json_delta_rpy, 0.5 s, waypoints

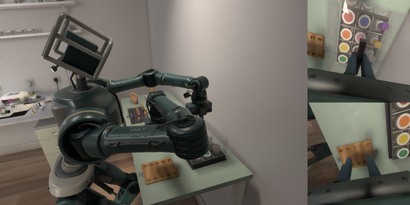R 305 -101 121, -1 0 -100, 100 -1 -1, 34. L 506 -74 143, 0 -1 -100, 100 2 0, 13. Base. Camera 154 -710 596, 20 89 -41, 96 -25 -7

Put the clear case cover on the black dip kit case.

{"right": {"position": {"x": -0.1, "y": 0.0, "z": -0.2}, "rotation": {"roll": 0.0, "pitch": 0.1, "yaw": -0.1}}, "left": {"position": {"x": 0.8, "y": 0.8, "z": -15.8}, "grip": 0.00}, "base": {"forward": 0.0, "left": 0.2, "turn_left": 0.0}}
